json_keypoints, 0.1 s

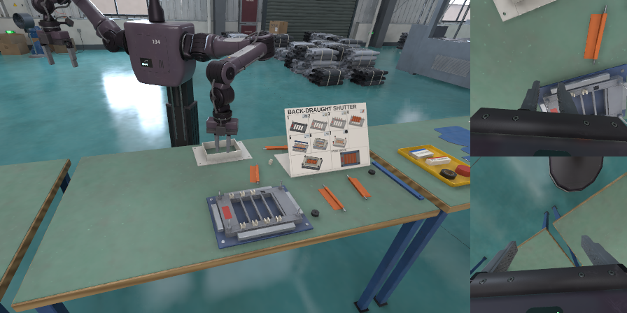R 344 -293 1213, 0 0 -100, 0 100 0, 110. L 424 435 973, 1 1 -100, -15 99 1, 29. Base. Camera 1186 676 1449, -82 -20 -54, -26 96 3
{"right": {"points": [344.3, -293.4, 1332.6, 344.1, -358.5, 1212.6, 344.0, -228.5, 1212.6]}, "left": {"points": [423.7, 433.2, 1092.6, 420.6, 459.2, 973.0, 428.1, 410.6, 972.3]}, "base": [0.0, 0.0, 0.000]}

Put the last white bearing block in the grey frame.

{"right": {"points": [343.9, -293.3, 1332.8, 343.7, -358.3, 1212.8, 343.7, -228.3, 1212.8]}, "left": {"points": [393.8, 455.1, 1074.5, 387.5, 482.0, 955.2, 402.5, 435.2, 954.0]}, "base": [0.0, 0.1, -0.001]}
